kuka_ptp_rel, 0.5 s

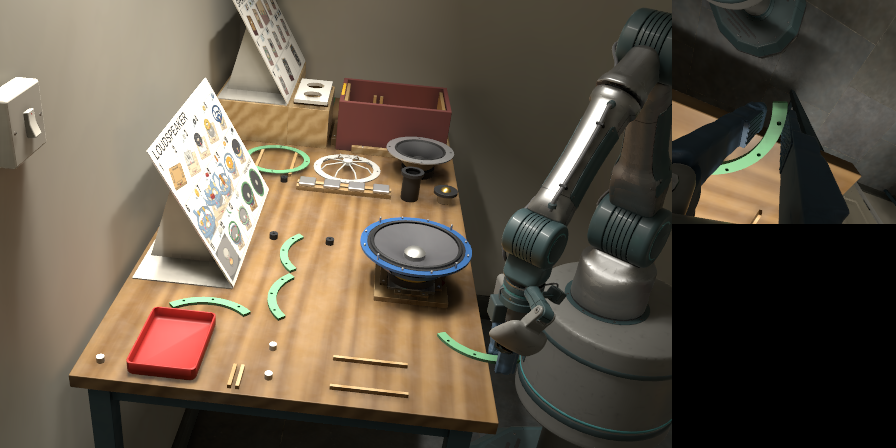R joints -71 14 124 0 42 40, 163 393 0, -1 -1 -100, -51 86 0, 23. Torso joints 15. Base. Camera 70 1373 762, 35 -80 -49, -90 -44 8

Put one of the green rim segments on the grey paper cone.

PTP_REL {A1 0.06, A2 -0.93, A3 -0.46, A4 -0.01, A5 1.37, A6 -0.05}
GRIP(12.1)
